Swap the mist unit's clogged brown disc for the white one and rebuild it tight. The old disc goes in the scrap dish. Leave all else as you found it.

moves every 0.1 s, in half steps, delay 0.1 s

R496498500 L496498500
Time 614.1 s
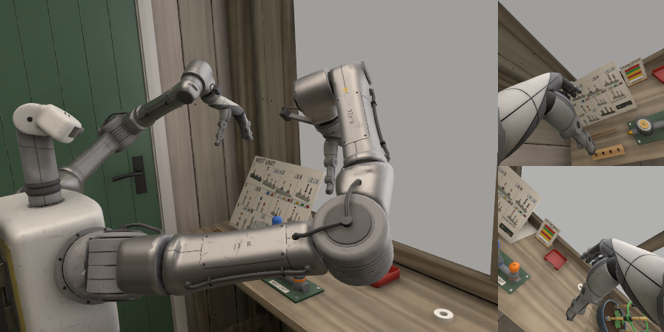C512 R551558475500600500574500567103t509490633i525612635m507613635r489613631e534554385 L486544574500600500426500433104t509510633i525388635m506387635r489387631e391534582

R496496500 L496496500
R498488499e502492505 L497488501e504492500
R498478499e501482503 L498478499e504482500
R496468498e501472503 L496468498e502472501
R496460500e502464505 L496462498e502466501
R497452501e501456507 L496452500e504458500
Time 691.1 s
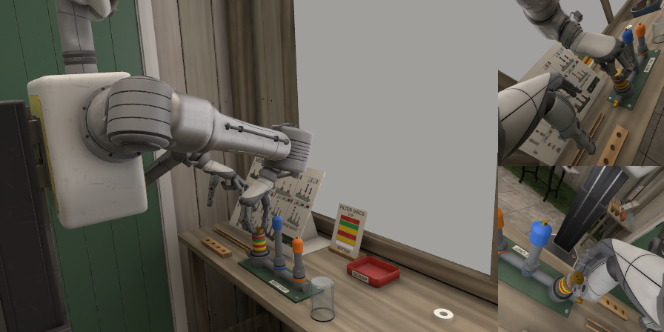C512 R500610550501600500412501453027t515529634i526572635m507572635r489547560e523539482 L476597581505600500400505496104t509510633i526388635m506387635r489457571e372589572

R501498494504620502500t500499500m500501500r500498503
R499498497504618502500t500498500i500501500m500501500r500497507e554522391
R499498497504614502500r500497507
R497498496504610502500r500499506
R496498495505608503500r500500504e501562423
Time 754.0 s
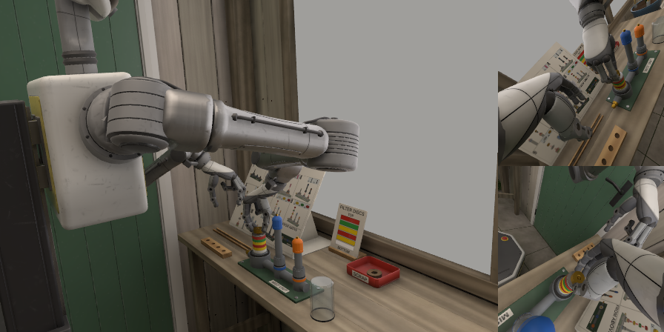C512 R501610550501600498425502566022t516532634i526570635m507570634r489547560e541534457 L476597579505600500400505496059t512487634i526412635m507412636r489456571e372589572

R496498498504592500500t500514496
R496498498504596500500t500515496
R496500498504606500500t500515496
R498498499504616497500t500515496
R497498501502620496500t500515496
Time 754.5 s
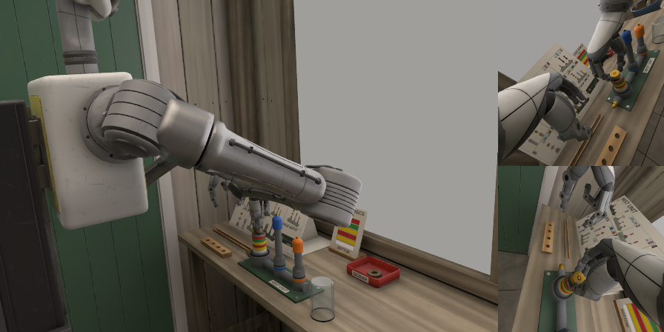C512 R500610550499600499505501600022t515532634i526570635m507570634r489547560e537556444 L476597579505600500400505496059t512487634i526412635m507412636r489456571e372589572

R497498501502620496500t500515496
R498498499502620496500t500515495e411558572
R498498499499604497500t500510497i499496499m500496499
R498498499499560497500t500502500i500499500m500499500
Rt500500501i500501500m500501500
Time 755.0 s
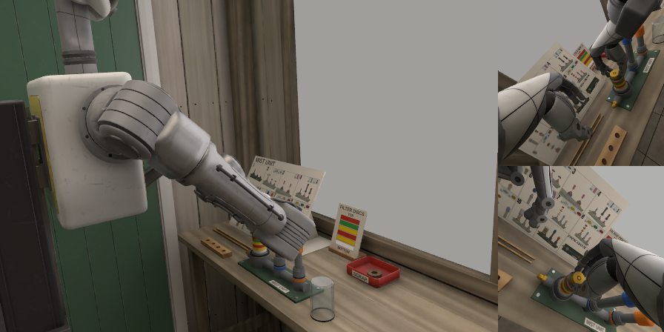C512 R500610550499600501587501549022t515531634i525570635m507569635r489547560e515577456 L476597579505600500400505496059t512487634i526412635m507412636r489456571e372589572

R499498497499504497500t500499500i500501500
Ri500501500m500501500
Rt500499499i500501500m500501500
Rt500497500i500504500m500504500
Ri500503500
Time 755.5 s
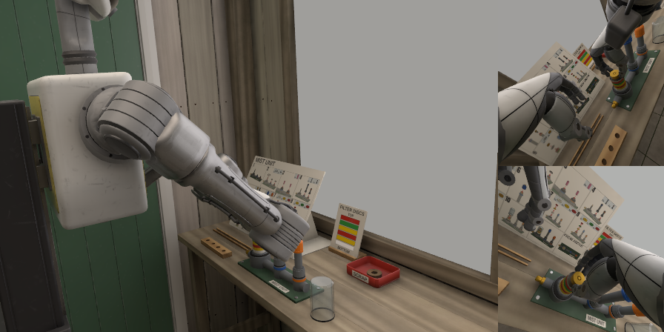C512 R500610550500600500589500546026t515529634i526571635m507571635r489547560e512578458 L476597579505600500400505496059t512487634i526412635m507412636r489456571e372589572

Rm500502500r500499502
Rm500501500r500498505
Ri500501500r500499506
R501498498r500499506
Rm500501501r500499505
